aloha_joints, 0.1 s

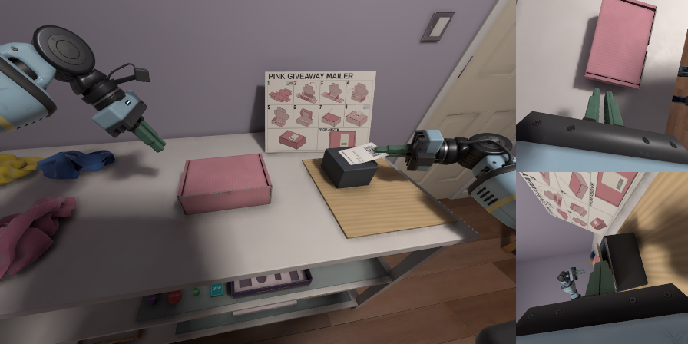R joints 71 60 -14 70 -52 73 -169, 611 -452 105, 53 81 -24, -1 -28 -96, 0. L joints 136 32 -85 65 113 -88 -53, 649 175 164, 4 -42 -91, -100 -2 -3, 9. Torso joints 283. Base. Head -9 40. Camera 235 -13 393, 75 -12 -64, -16 -99 0
[2.370, 0.556, -1.480, 1.132, 1.968, -1.532, -0.931, 0.09, 1.238, 1.048, -0.240, 1.217, -0.911, 1.272, -2.943, 0.00, 0.283, 0.000, 0.000, 0.000, -0.161, 0.700]

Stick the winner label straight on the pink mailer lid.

[2.369, 0.556, -1.480, 1.132, 1.968, -1.532, -0.932, 0.09, 1.316, 1.069, -0.250, 1.197, -0.919, 1.314, -2.892, 0.00, 0.283, 0.000, 0.000, 0.000, -0.159, 0.699]
